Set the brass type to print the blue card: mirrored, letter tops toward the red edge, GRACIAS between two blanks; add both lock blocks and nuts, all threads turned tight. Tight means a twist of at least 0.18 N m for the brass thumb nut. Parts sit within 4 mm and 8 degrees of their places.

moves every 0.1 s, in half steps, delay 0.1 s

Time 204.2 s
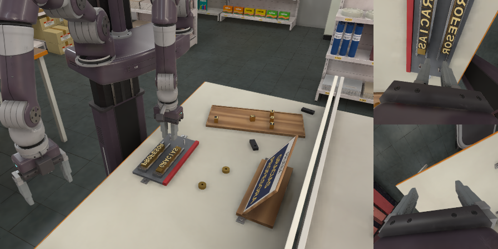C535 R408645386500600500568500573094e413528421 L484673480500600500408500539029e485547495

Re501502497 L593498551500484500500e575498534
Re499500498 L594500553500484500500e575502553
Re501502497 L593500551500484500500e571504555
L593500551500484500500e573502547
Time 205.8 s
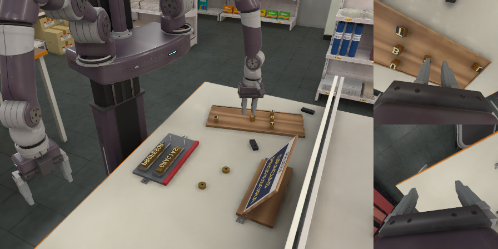C535 R408645386500600500568500573094e413528421 L562674521499600499400499494029e541551532

L518508510
hold
hold
L499498503
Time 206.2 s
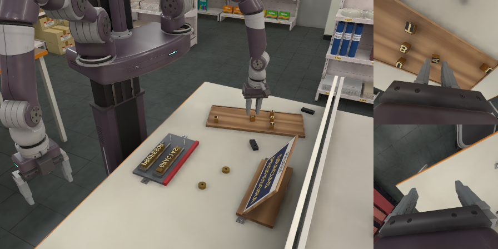C535 R408645386500600500568500573094e413528421 L565675522500600500400500493029e542553533

hold
L500504504
L500510504
L502516503
L502518503
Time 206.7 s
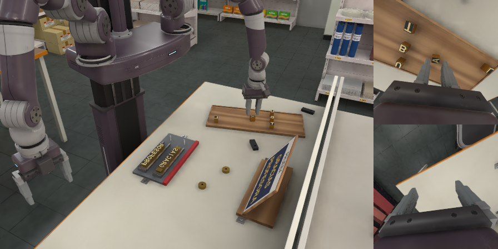C535 R408645386500600500568500573094e413528421 L565677523499600500400500493029e543555533

L499516503
L499512503
L501508502
hold
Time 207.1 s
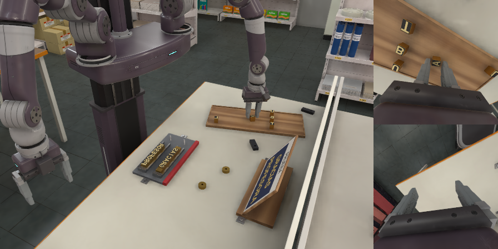C535 R408645386500600500568500573094e413528421 L565681523500600500400500493029e544558533

L498500501
L498500501500500500471
hold
L499498503
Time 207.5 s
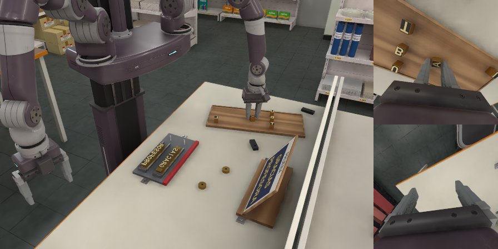C535 R408645386500600500568500573094e413528421 L565681523500600500400500493019e544558532

hold
hold
L499488503
L499476503
L498464501
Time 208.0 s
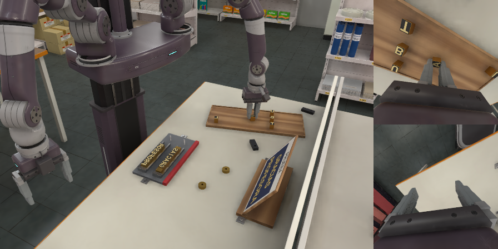C535 R408645386500600500568500573094e413528421 L565679523500600500400500493019e543556533

L497454499
L481460493500502500500
L462474484500506500500
L438486472500512500500
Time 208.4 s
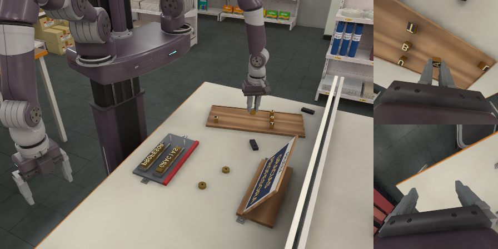C535 R408645386500600500568500573094e413528421 L562671521500600500400500494019e539548531

L415494461498516501500
L406498457498516501500
L404500455498516501500
L403500457498516501500
